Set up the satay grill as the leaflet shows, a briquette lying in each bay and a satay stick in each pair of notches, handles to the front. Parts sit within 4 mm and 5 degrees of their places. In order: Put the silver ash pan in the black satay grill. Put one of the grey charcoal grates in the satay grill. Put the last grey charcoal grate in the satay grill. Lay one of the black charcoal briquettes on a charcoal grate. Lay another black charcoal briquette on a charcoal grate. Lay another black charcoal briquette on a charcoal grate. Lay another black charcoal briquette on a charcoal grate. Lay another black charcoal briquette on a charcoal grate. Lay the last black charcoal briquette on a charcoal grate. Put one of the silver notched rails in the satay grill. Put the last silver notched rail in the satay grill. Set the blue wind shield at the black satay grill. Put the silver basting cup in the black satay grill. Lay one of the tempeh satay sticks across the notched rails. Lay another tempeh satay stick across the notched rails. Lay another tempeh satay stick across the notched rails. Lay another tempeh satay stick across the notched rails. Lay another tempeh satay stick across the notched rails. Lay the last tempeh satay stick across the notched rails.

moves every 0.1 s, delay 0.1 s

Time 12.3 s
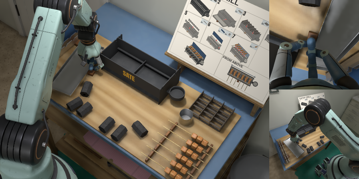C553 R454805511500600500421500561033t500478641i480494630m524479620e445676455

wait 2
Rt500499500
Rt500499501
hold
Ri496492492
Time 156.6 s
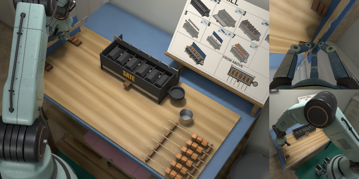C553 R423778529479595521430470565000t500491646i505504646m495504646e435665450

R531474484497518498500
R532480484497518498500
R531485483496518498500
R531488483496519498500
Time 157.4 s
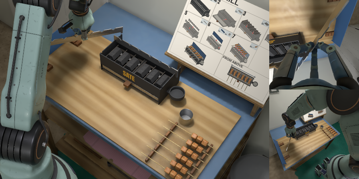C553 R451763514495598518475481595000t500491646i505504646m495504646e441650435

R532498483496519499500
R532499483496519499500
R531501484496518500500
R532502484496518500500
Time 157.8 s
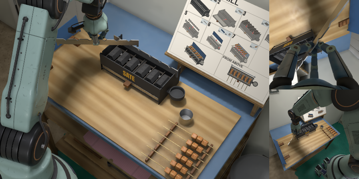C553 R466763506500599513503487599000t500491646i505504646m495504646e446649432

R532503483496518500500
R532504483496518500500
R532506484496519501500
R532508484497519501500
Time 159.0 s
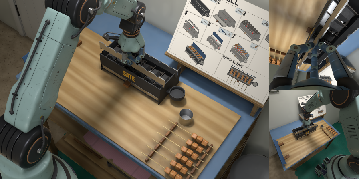C553 R496773490500600501560499580000t500491646i505504646m495504646e461655433

hold
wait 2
R500500499
hold
hold
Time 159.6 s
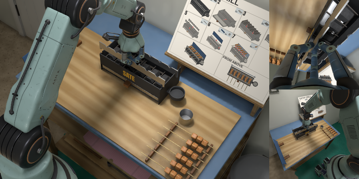C553 R496773490501600501560499580000t500491646i505504646m495504646e461655433

hold
R500501500
R500503500501500499500
R500504500
R499504500501499499500
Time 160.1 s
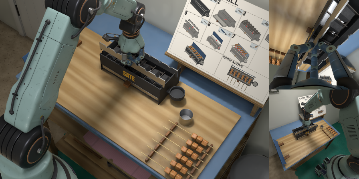C553 R496774490501600501560498580000t500491646i505504646m495504646e461655433

R499505500501499499500
R500505500501500499500
R500506500
R500505499
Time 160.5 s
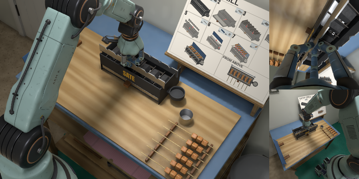C553 R496776490503600503560496580000t500491646i505504646m495504646e461656433

R500505500
R500505500
R500505500
R500504500
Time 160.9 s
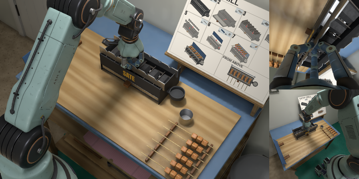C553 R496779490503600503560496580000t500491646i505504646m495504646e462657434

R500504500
R500505500
R500504500
hold
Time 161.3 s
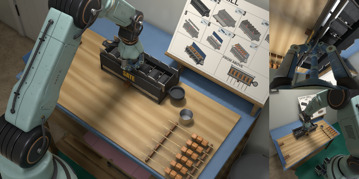C553 R496782490503600503560496580000t500491646i505504646m495504646e462658435

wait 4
R500499500
hold
hold
hold
R500500500t500518489i478487483m521487483
Rt500503499i496497498m504497498
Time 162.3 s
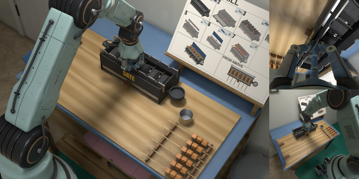C553 R496782490503600503560496580000t500491646i505504646m495504646e462659435

Rt500498500i502501500m498501500
Rt500496500i504501500m496501500
Rt500492499i508503499m492503499
Rt500491501i509503500m492503500
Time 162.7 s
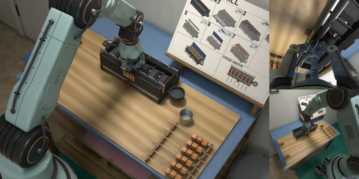C553 R496782490503600503560496580004t500490646i508506647m492506646e462658435

Rt500490501i508503500m492503500
Rt500490503i504501501m496501501
Rt500490503i500500501m499500500
Rt500490503i499500500
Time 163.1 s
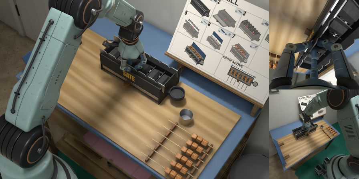C553 R496781490503600503560496580019t500484645i516509647m484509646e462658435

Rt500499501m501500500
Rt500504500
Rt500506500
R500497500t500500499i504502500m497502500
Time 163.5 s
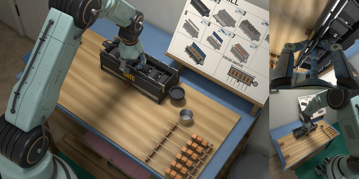C553 R496782490503600503560496580021t500479647i515509646m485509646e462659435

R500491500t500499499
R498485501500499500500
R492479504500496500500
R484478508500491500500
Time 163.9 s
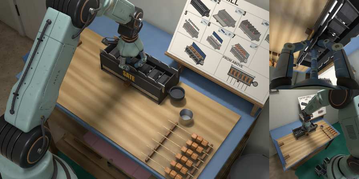C553 R495777490503600503559496581026t500479646i518511646m482511646e461656434

R475482513499486500500
R468487517499483500500
R466492519500482501500
R465495519500481501500
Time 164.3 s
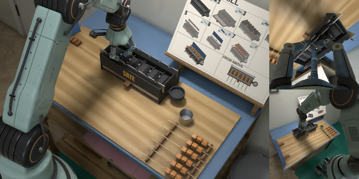C553 R483769497502600503539497592026t500479646i518511646m482511646e455653433

R466497518499481501500
R466499518500481500500
R465501518500481500500
R465501518499482501500
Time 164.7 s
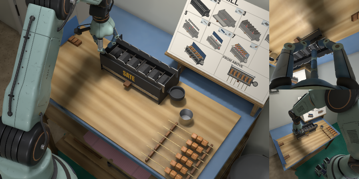C553 R468768505501600503511497599026t500479646i518511646m482511646e449653436

R465502519500482501500
R466503519500481500500
R465504519500481500500
R465505519500481500500
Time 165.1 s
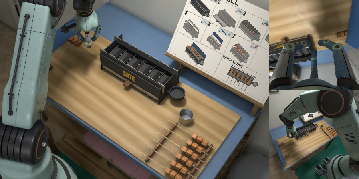C553 R453769513501600502482499598026t500479646i518511646m482511646e442656442

R465505518500481500500
R466505518500482501500
R465507518500482501500
R465508519500481500500
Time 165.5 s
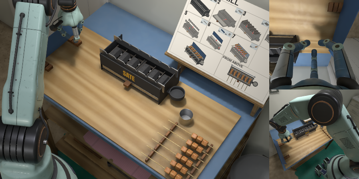C553 R437772522500600501455499589026t500479646i518511646m482511646e436661447

R466508518500481500500
R466510518500481500500
R465512518500481500500
R469514517500484500500
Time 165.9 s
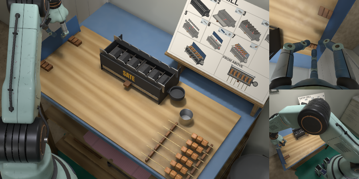C553 R422776530500600500431500572026t500479646i518511646m482511646e428669454

R477514512500488500500
R487512507500493500500
R494506503
R499501501501499500500
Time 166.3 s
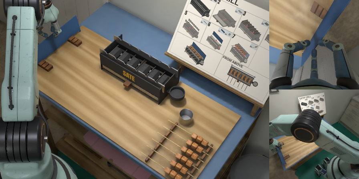C553 R413781535500600500420501560026t500479646i518511646m482511646e422677459

hold
hold
hold
R497505503
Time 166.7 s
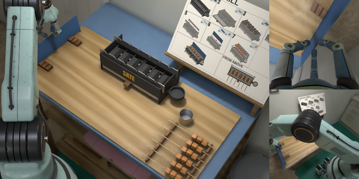C553 R413781535500600500420500560026t500479646i518511646m482511646e422677459

R495510507
R495512507
R497513504500500501500t500504500i496498500m504498500
R499513502
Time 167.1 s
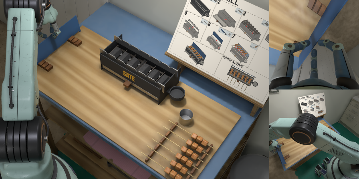C553 R411785537500600500420500560026t500479646i518511646m482511646e421681461

R500510501t500504500i496498500m504498500
R500506500t500504500i496497500m504497500
R500502500t500504500i496497500m504497500
Rt500504500i496497500
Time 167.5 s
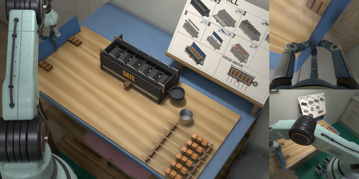C553 R411789538500600500420500560015t500484646i514508647m487508646e421684462

Rt500504500i495497500m504498500
Rt500504500i495497500m504498500
Rt500504500i495497500m504498500
Rt500499500i495497500m504497500
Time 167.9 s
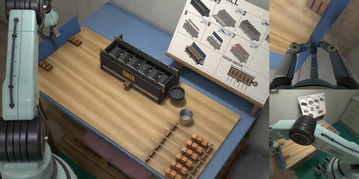C553 R411789538500600500420499560006t500488647i509505647m491506647e421684462

Rt500499500i495497499m505497500
Rt500502499i497498498m502498499
Rt500514494i485491489m514491490
Rt500524486i473484476m526485477
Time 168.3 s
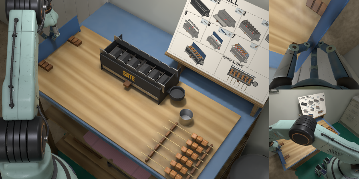C553 R411789538500600500420499560003t500488647i507504647m493504647e421684462

Rt500530479i466480465m533480466
R500498500i467480466m532481467
R500491500i467480467m532481468
R500483500
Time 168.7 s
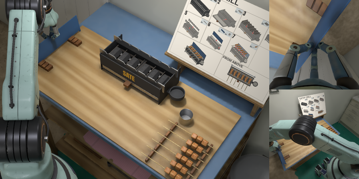C553 R411789537500600500420500560000t500491646i505504646m495504645e421684462

R502475500500501500500
R506469498500503500500
R517463496500507500500
R527460494500512500500
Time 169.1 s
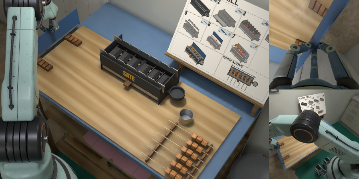C553 R413777537500600501422499563000t500491646i505504646m495504645e422678459

R536461492500516500500
R541467490499518500500
R542474490499518500500
R543478490499519500500
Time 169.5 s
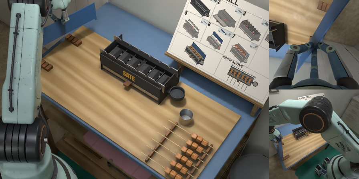C553 R429761533499600501440499580000t500491646i505504646m495504645e429667453

R543481491500519499500
R542484491500519499500
R541486490499518500500
R542488490499518500500
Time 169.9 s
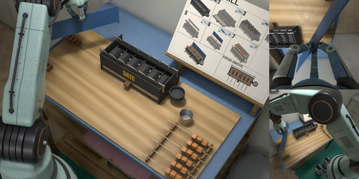C553 R448754529500600501466499594000t500491646i505504646m495504645e438662448

R542490491500519500500
R543491491500519500500
R544493490500519499500
R543495490500519499500
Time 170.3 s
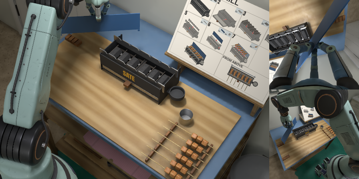C553 R467750524500600501493499600000t500491646i505504646m495504645e446660444

R543496490500519500500
R543498490499519500500
R542500490499519500500
R543503491500519499500
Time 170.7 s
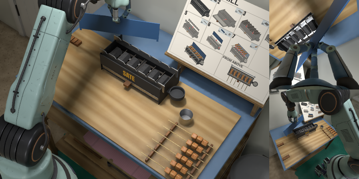C553 R486748520500600500523500597000t500491646i505504646m495504645e454661442

R543506490500518499500
R542510490500518500500
R538516492500517500500
R534523493500515499500
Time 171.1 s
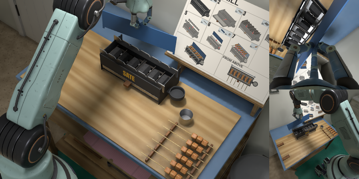C553 R505752515500600500549500587000t500491646i505504646m495504645e463666442

R522523495500510499500
R511520497500505500500
R503511499
hold
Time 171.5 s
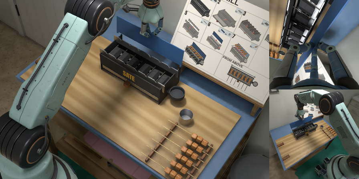C553 R513762513500600500560500580000t500491646i505504646m495504645e469673443

R500499500
hold
hold
hold
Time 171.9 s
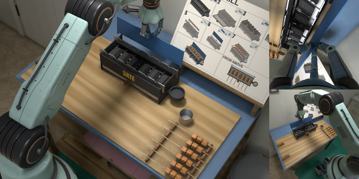C553 R514762513500600500560500580000t500491646i505504646m495504645e469673444

R500501500501500499500
R500503500502500499500
R500504500502500498500
R501505499502501498500
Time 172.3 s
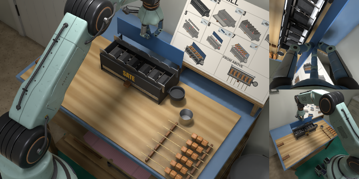C553 R514763514501600502560498580000t500491646i505504646m495504645e469673443

R500505499502501499500
R500505499
R500504500
R500505500
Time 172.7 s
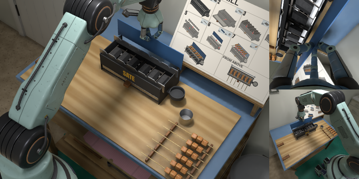C553 R514765513503600504561496579000t500491646i505504646m495504645e469672443

R500505500501500499500
R500505500
R500505500
R500505500
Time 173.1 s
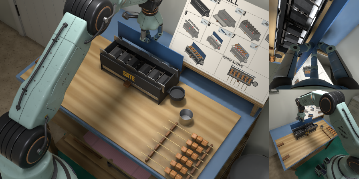C553 R514768513503600505560494579000t500491646i505504646m495504645e469672443

R500505500
R500505500
R500504500
R500502500
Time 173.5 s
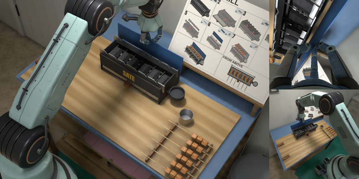C553 R514771513503600504560494579000t500491646i505504646m495504645e469673443

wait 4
R500501500t500515491i481489486m518489486
Rt500500499i499500500m501500500
Rt500498500i502501500m498501500
Rt500496500i503502500m497502500
Rt500492500i509505500m492504500
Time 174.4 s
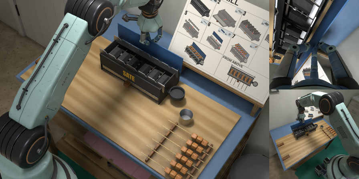C553 R514771513503600505560494579003t500488646i507505647m493505646e469673444

Rt500490500i509504500m492504500
Rt500494500
Rt500499500
Rm498501501
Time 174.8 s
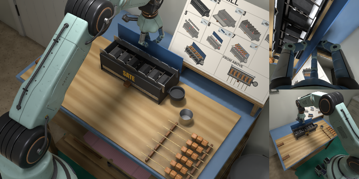C553 R514771513503600505560494579020t500480646i514509646m486509646e469673444

hold
Ri501500500
Rt500500501
hold
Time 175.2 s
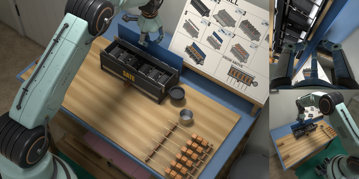C553 R514771513503600505560494579022t500481646i516509646m484510647e469673444

R500496500
R500489500
R500484500t500489500i510506500m489506500
R500482500t500477500i520512500m480511500
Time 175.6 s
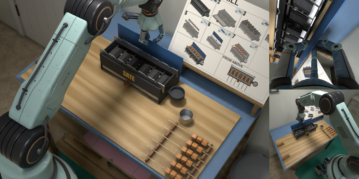C553 R514768513504600505560494579022t500480647i517509646m484510647e469672443

R501483498
R503487494499501501500
R507491488499503502500
R511494481500504502500
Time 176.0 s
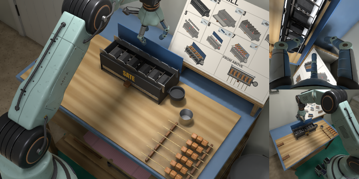C553 R515761512503600504561495579066t500458647i535521647m465520647e468669441

R514497473500506502500
R518500465500508502500
R520503460500509503500
R522506457499509504500
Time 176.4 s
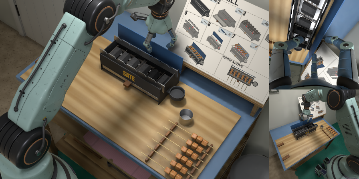C553 R521760499500600504569497572068t500458647i536521646m464521647e471664435

R523509457499509503500
R523511456500510503500
R523512457500510503500
R523515456500510503500
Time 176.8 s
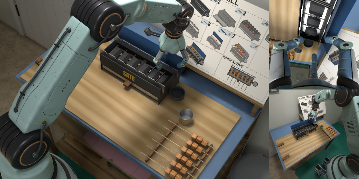C553 R531764479495600505579501561068t500458647i536521646m464521647e476661427

R521518459500509503500
R521520460500509503500
R521523461500509503500
R520527463500508503500
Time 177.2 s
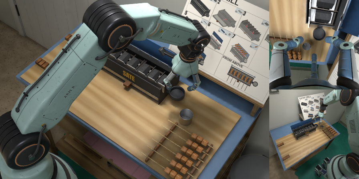C553 R541773461491599506587505549068t500458647i536521646m464521647e484662419

R516530468501507502500
R513532475501505501500
R509530483500503501500
R504525492500502500500
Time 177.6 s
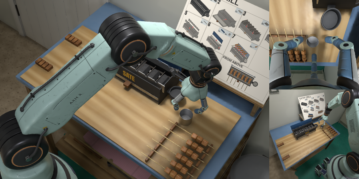C553 R547786448488599508591507541068t500458647i536521646m464521647e493668415

R501516497
R500506499
hold
R500500500
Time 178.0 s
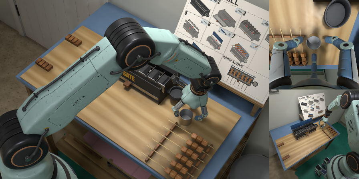C553 R548792447489599509591507540068t500458647i536521646m464521647e496673415

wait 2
R499507500
R499514499499501500500t500507500i495497500m506497500
R499516499t500513500i490494500m511494500
R500514500t500513500i490494500m511494500
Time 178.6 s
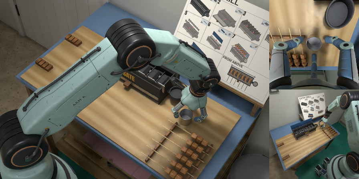C553 R548795446489599508592507539066t500459647i536521646m465520647e496674415

R500508500t500506499i495497500m505497499
hold
Rt500505498i495497498m506496498
Rt500509497i489494496m511493496
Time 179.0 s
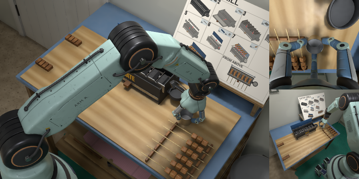C553 R548799446489599508592507539047t500469646i529517647m473516646e498677416

Rt500512496i485491494m515491494
hold
Ri486492495
Rt500511497m514493495
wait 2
R500492500
